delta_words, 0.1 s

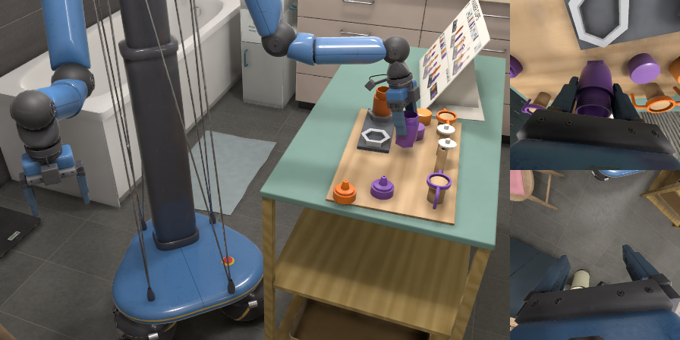R -430 705 888, 0 100 0, 93 0 37, 94. L 416 791 1316, 23 95 -19, 64 0 77, 59. Base. Camera 886, -1 58 82, 100 2 0

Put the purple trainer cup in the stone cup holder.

R left 1 tipaway 0 L left 26 up 29 away 15 cw 9 close 5 B500500500
